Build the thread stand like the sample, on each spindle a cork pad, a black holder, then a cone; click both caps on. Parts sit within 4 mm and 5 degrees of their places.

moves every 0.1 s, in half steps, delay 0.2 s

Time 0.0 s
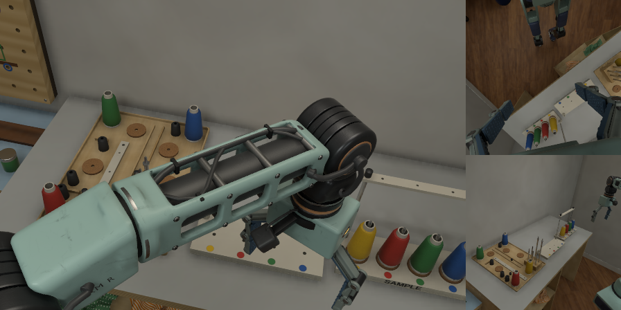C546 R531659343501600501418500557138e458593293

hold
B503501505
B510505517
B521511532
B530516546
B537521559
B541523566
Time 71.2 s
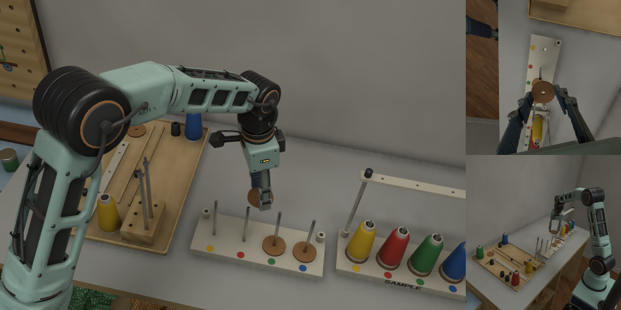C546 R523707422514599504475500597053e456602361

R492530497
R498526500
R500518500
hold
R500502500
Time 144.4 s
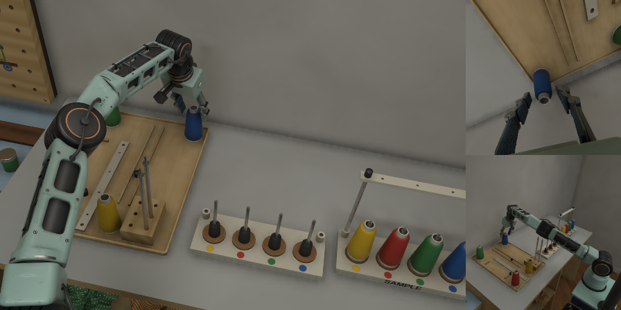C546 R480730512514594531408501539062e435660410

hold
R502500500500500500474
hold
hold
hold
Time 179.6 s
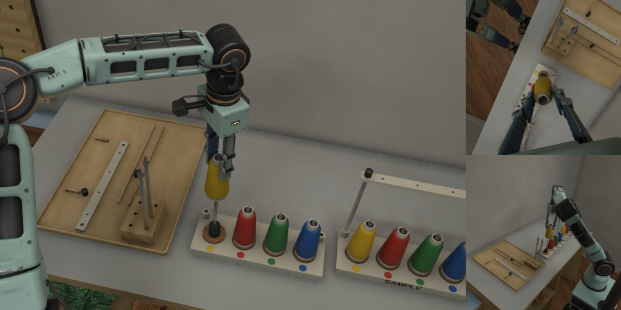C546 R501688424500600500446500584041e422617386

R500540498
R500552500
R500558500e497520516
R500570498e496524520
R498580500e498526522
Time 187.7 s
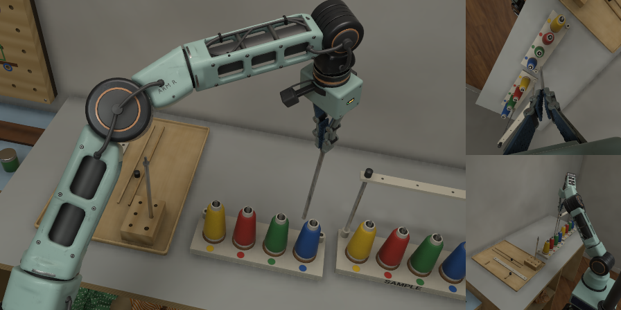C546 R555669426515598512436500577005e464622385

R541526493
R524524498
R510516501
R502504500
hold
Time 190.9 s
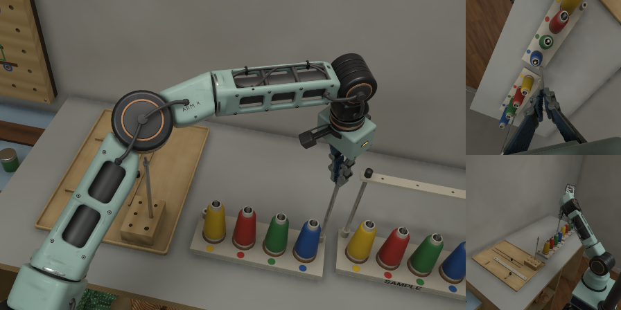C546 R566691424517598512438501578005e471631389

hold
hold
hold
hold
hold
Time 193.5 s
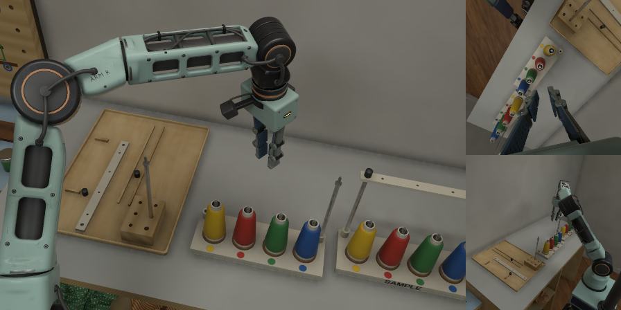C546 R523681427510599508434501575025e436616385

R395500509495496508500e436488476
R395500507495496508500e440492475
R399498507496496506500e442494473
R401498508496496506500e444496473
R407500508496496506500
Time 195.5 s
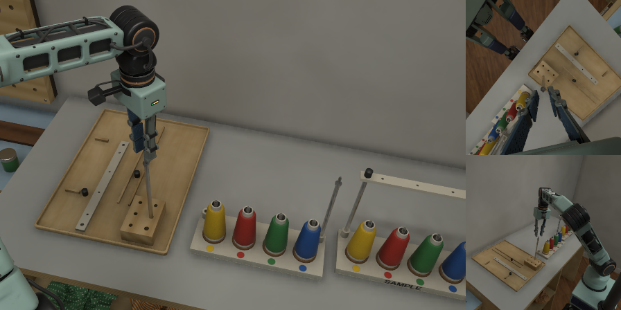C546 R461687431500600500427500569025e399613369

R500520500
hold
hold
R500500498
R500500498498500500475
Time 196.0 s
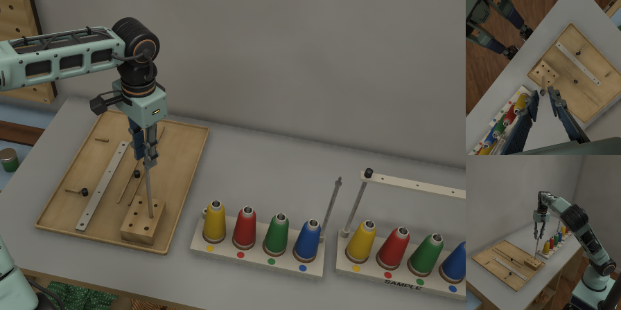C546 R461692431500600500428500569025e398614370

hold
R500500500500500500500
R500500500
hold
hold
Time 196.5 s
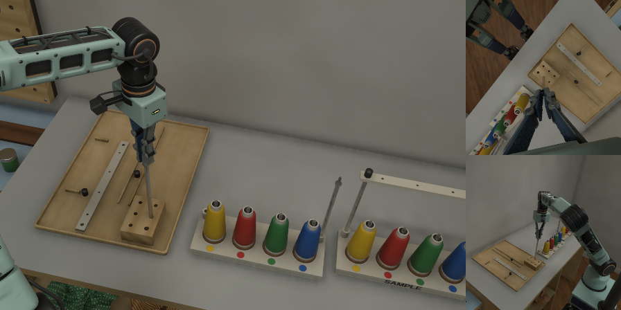C546 R461692431500600500428501569006e398614371

hold
hold
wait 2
R500480500e500500500
R500460500e502496496
R500448500e509490493
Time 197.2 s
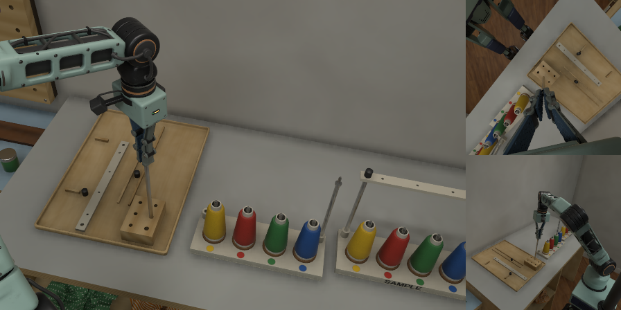C546 R461691431500600500428500569005e398614370

R502442502e513486491
R514444503e520488500
R528452504e529492509
R545466510500498502500e540496519
R559482513e546502530
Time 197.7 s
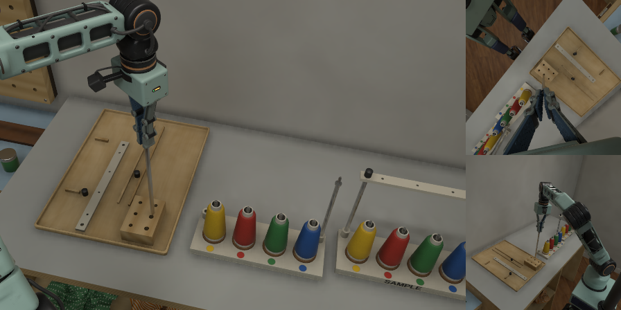C546 R463677431501600500428501569005e400612369

R571494516e549506536
R577498517e555510537
R571500514502498498500e551512532
R565500514
R559504513
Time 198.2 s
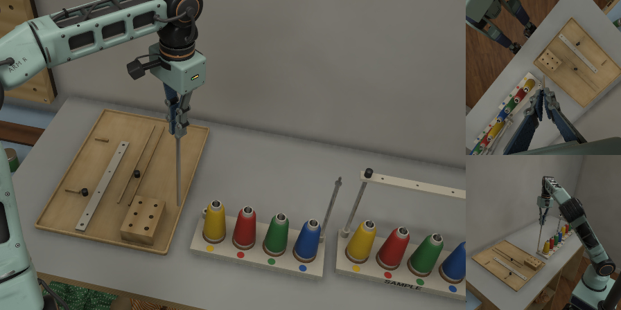C546 R483673435500600499427500568005e417613379

R555508511
R540514507500498500500
R524518506
R512512503
hold
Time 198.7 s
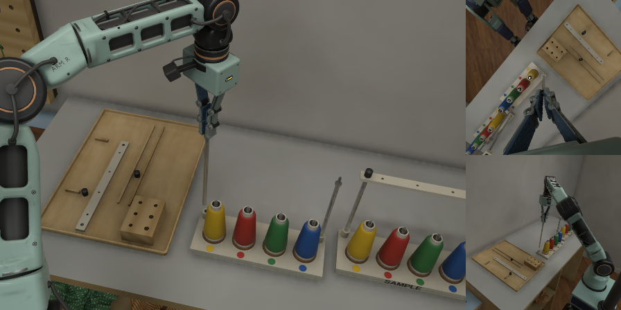C546 R495676438500600499426500567005e426616385

hold
hold
R496510498
R495520494
R496518496
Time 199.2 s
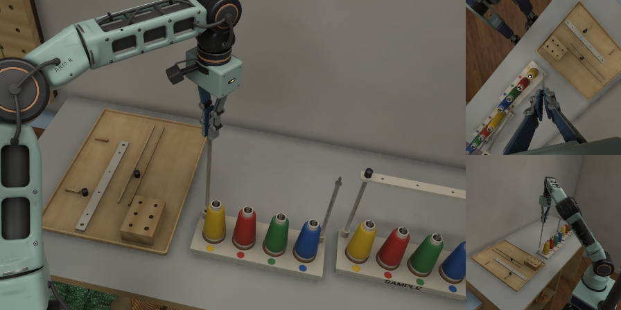C546 R496677438500600499426500567005e427617385

R500514500
R502514502
R502514500e495508508
R502512500
R500510502
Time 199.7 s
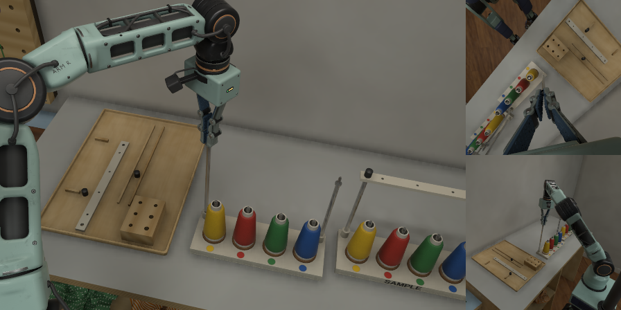C546 R495682438500600499426500567005e425617385

hold
hold
hold
R498508500
R498518500
R498526502
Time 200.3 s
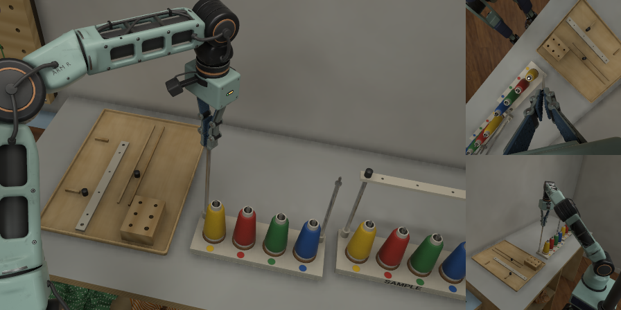C546 R495684438500600499426501567005e425618386

R500530502
R500528500
R500524498500500500510
R500514498500500500508
R500504500
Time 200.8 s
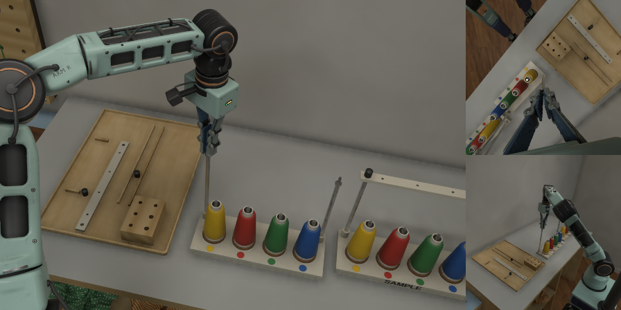C546 R495690438500600499426500567005e424619388

hold
hold
hold
hold
hold
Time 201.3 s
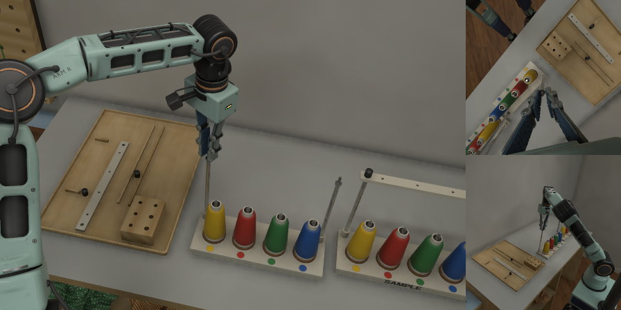C546 R495692438500600499426500567014e423620388

hold
hold
hold
hold
hold
hold
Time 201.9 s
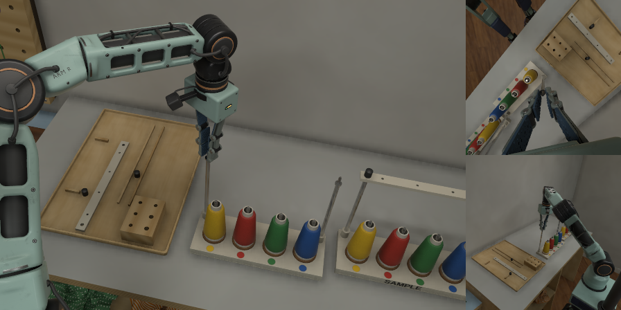C546 R495692438500600499426500567014e423620388

R500496500500500500512
R500478500
R496460502500500500512e498494496
R473456510500494500500
R448468520500488500500
R429498528500484500500
R423530530500482500503
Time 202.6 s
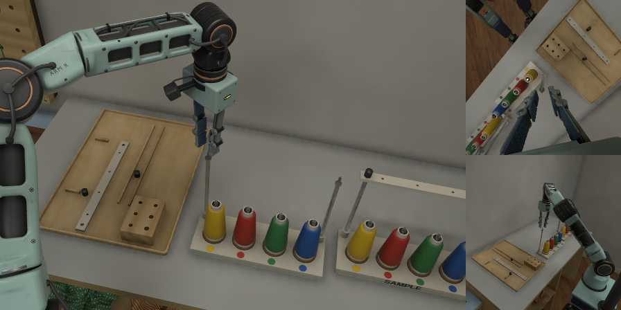C546 R493685438500600500425500566028e423618386

R419550531500480500500e450514496
R417556531500480500500e448518500
R417558531500482500500e454518498
R417560531500480500503e458518498
R417558531500480500500e460520501
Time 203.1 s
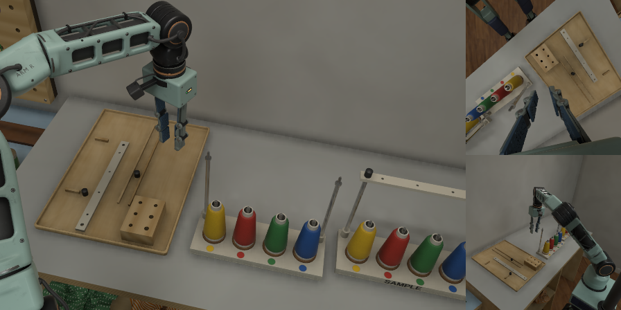C546 R470694447501600499414501550031e408620384

R415558533500480500500e462520501
R415560533500480502500e464524503
R417562531502482502503e465528505
R425564530502482500500
R427568528500482500500
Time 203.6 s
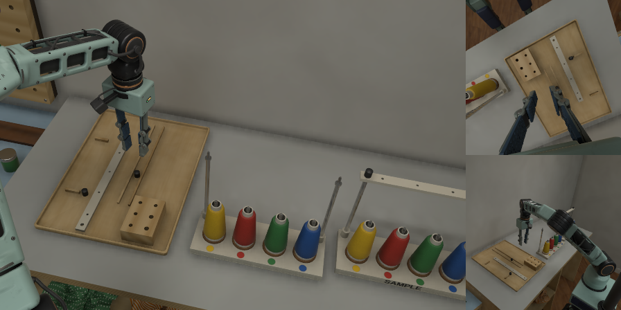C546 R449709455501600499406501535034e399625384

R434574526500484500500
R440582523502486502500e475542514
R452584516502490502500
R469576511500494500500
R485558507
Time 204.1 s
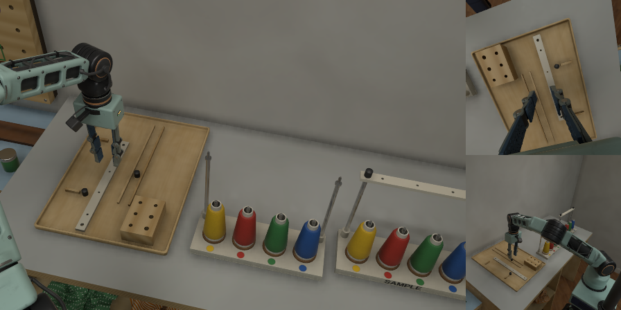C546 R429729462500600499402501520037e392635387

R496538502502498500500
R498520500
R500504500
hold
hold
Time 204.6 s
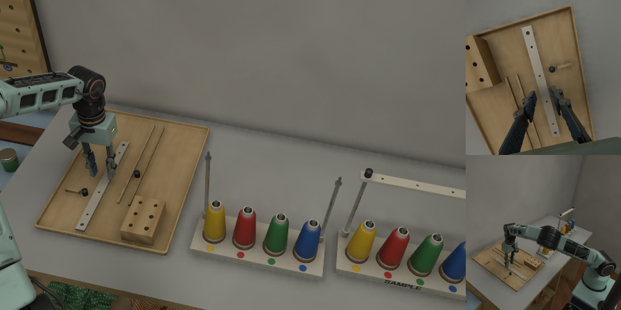C546 R425743464501600499401501517037e390642390

R500514500
R500530498
R502534498500502500500e495520508
R502528500e495518508
R500516500e498510504
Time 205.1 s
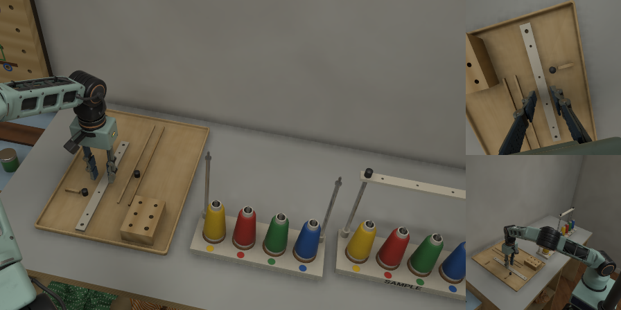C546 R425747463500600499401500517037e390643390

R498510500
hold
R500500500
R502500500500500500463
hold
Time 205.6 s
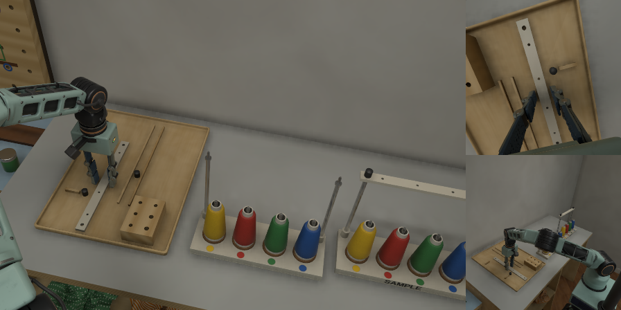C546 R425751463500600500402501518037e389646391

R500500500
hold
hold
hold
hold
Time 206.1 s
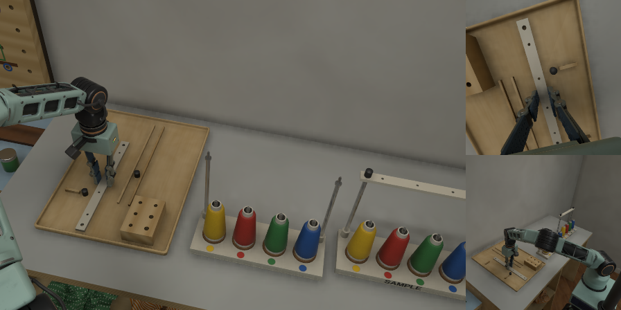C546 R425751463500600500402501518023e389646391

hold
R502478500
R504454500500502500500
R520432498500508500500
R540422497500516500500e517468493
R563426495500526502500e526474502
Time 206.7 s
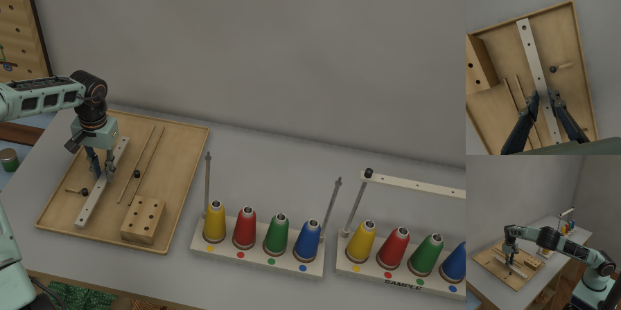C546 R427742463501600500402501520023e390641390

R575436496500532500500
R583442495498534500500
R585446495498534500500
R589450495500536500500e543492516
R591448496500538500500e543496516
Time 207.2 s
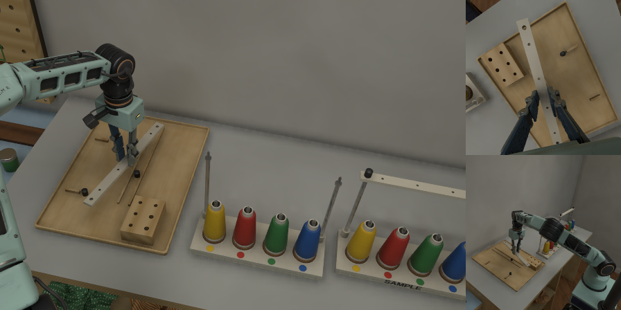C546 R445725462500600499410500544023e397636391

R589448495500538500500e547496516
R593446494500538498500
R593448494500538498500
R593448494500538500500
R591448490500538500500e563500515
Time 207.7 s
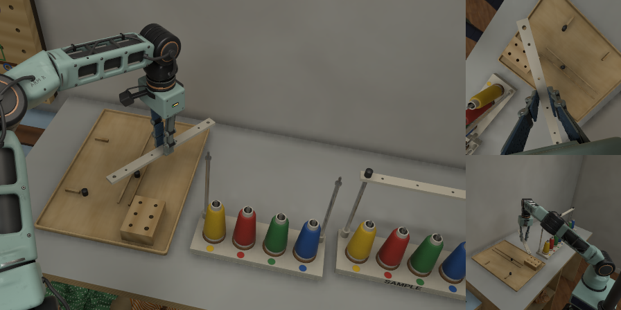C546 R469711461500600499431500573023e410634395

R590448486500538500500e559502511
R586448483500538498500e562498507
R588446479502538498500e566496504
R585448473502538500500e564496499
R585448469500538500500
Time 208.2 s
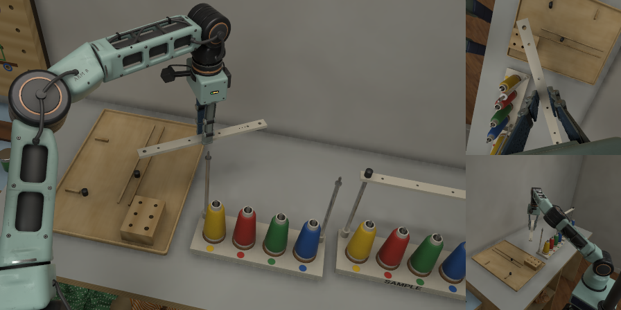C546 R494697458500600499462501592023e428633399

R581450465500536500500
R578450460500536500500
R568454460500534500500
R555464465500528498500
R547474470500522498500
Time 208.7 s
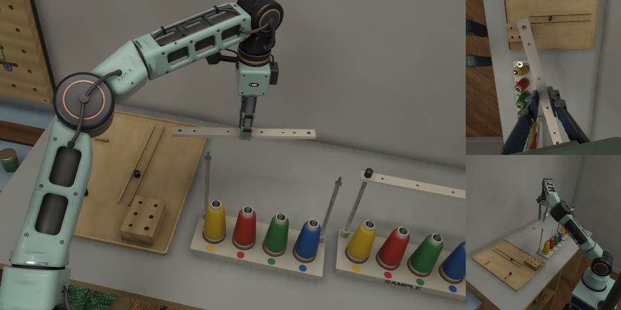C546 R517683448499600500497500600023e447632397

R540480473500520500500e533504495
R534494479500516500500
R521508484500512500500
R511508493
hold
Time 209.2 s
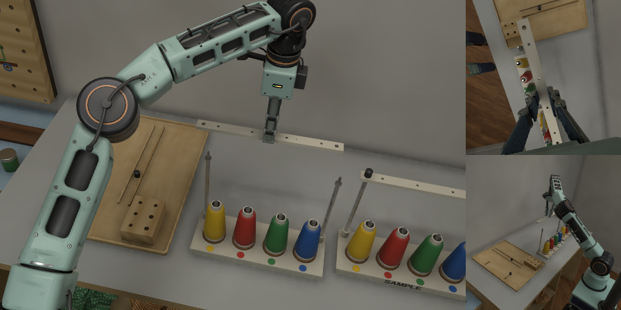C546 R528678441500600500516500599023e457631395

R500500500
hold
R500500498
R501502486
R504506472
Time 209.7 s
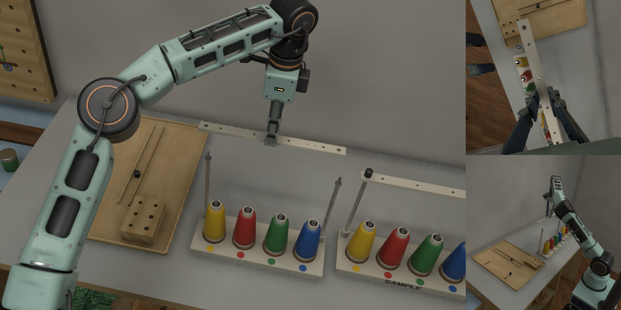C546 R529679440500600500518500598023e457631395

R505510462
R507516462
R507524470
R504530482
R501530492
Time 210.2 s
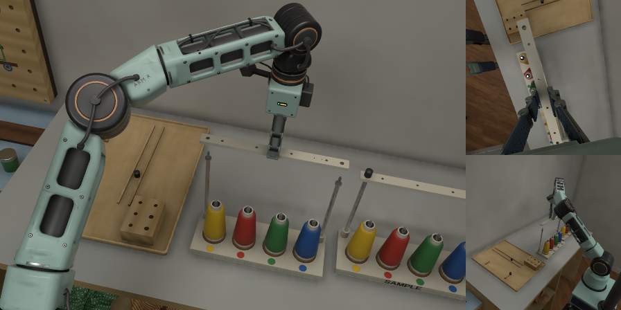C546 R530682432500600501518499598023e453629394

R500524498
R500518500
R500514500e495510508
hold
R500502500
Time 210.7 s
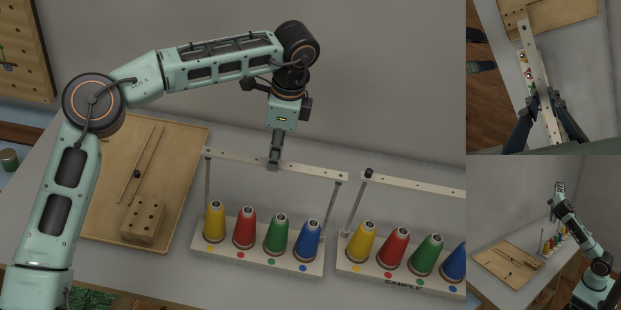C546 R531688431500600500518500598023e451630395

hold
hold
R498506500
R498514500
R500516500
R502512500500500500513
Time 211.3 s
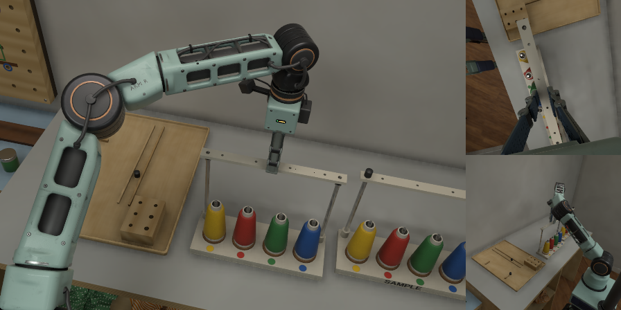C546 R530690431500600500517500598023e451631396

R500506500
hold
hold
hold
hold
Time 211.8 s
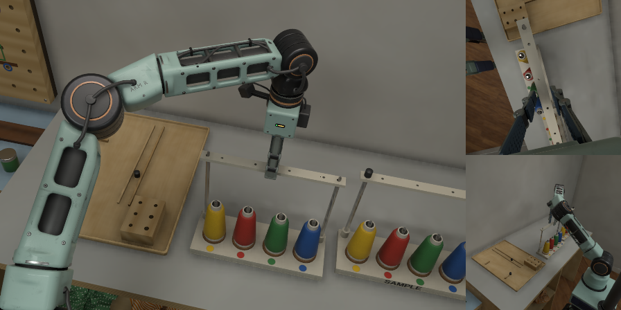C546 R530692431500600500517500598036e450632397

R498478500
R492456501
R463448507500498498500
R431460514500496498500e438480493
R410480520498494498500e420484495
R404498520498494498497e410488494
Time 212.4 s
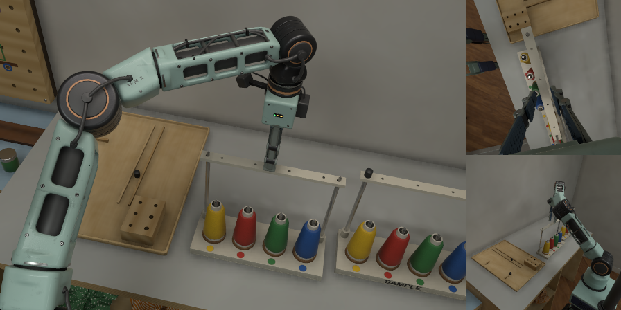C546 R527685431500600500517500599036e448628395

R400510522498494498497e404492492
R396514521498494496500e405496488
R394518521498494498500e409500482
R396522521498494498500e415504481
R398528521498494498500e417508481
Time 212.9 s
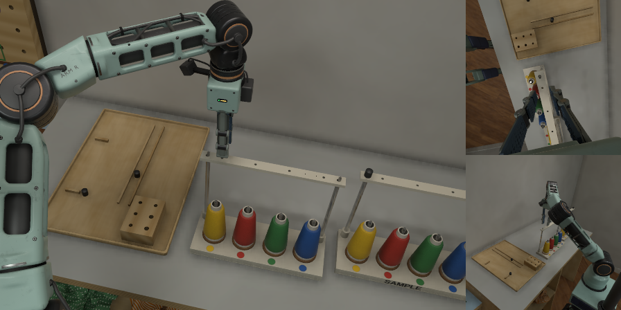C546 R501684437504600500511500599033e423625393

R398532521500494498500e421512479
R400538522500494498500e424518477
R402544520498494498500
R404550520498494498500
R404554520500494498497
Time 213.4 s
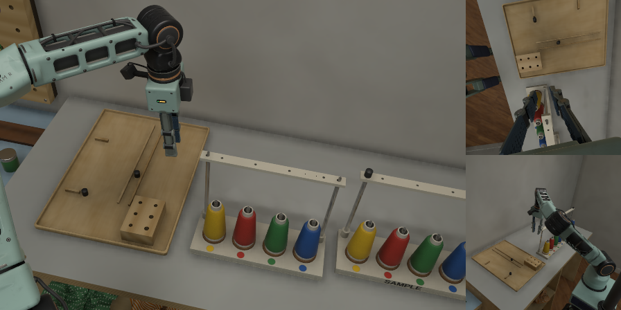C546 R472692442507600500506499600033e400628387

R406558518500494496500e438534479
R410562518500494496500e441540483
R414564519500494498500e449538484
R416562517500494498500e455536484
R416564517500494498500e457536482
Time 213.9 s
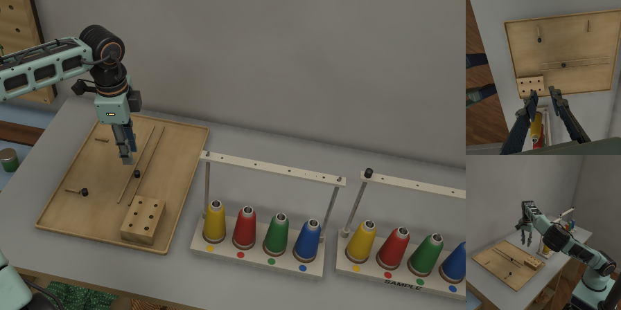C546 R446707447510599500500500600030e383636380

R416564517500494498500e459538482
R424564516500496498500e465540487
R431566514500496498500e469542489
R441570513500496498500
R455570510500496498500
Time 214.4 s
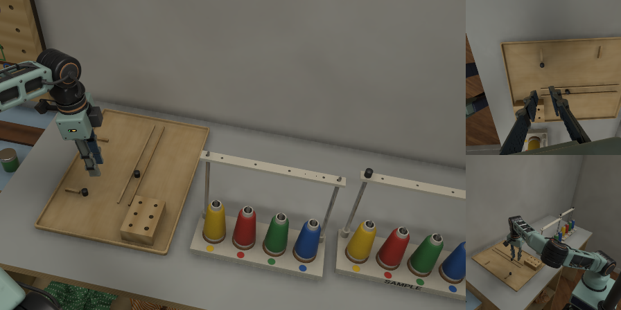C546 R424725451513599500495500600030e371647376

R473556506
R488540503
R498520502
hold
hold
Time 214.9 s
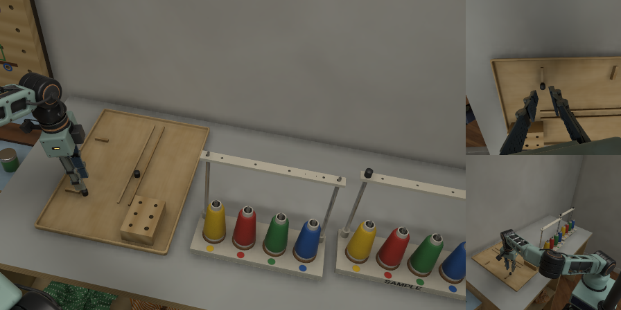C546 R413741454514599500492501600030e367656375

hold
R500510500
R500520500e496516502
R500526500
R500526500
